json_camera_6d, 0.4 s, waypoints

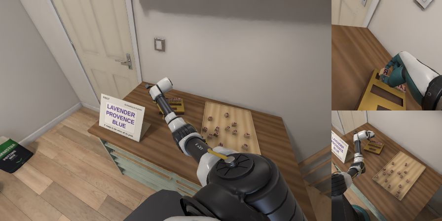R -21 -112 888, -2 57 82, 1 -82 57, 9, tips 15 30 124, 15 64 125, 6 45 63, -10 42 56, -22 42 51. Base. Head -40 42. Camera 1470, 2 -72 -69
{"arm": {"position": [-0.021, -0.112, 0.888], "rotation": [-1.000, -0.017, -0.008, 0.009, -0.820, 0.573], "gripper": 0.009, "thumb": [0.015, 0.030, 0.124], "index": [0.015, 0.064, 0.125], "middle": [0.006, 0.045, 0.063], "ring": [-0.010, 0.042, 0.056], "little": [-0.022, 0.042, 0.051]}, "base": [0.000, 0.000, 0.000], "head": [-0.698, 0.740]}

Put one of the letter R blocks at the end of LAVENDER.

{"arm": {"position": [-0.016, -0.093, 0.908], "rotation": [-1.000, -0.024, -0.002, 0.018, -0.814, 0.581], "gripper": 0.000, "thumb": [0.016, 0.044, 0.120], "index": [0.018, 0.050, 0.120], "middle": [0.006, 0.045, 0.063], "ring": [-0.010, 0.042, 0.056], "little": [-0.022, 0.042, 0.051]}, "base": [0.000, 0.000, 0.000], "head": [-0.695, 0.739]}
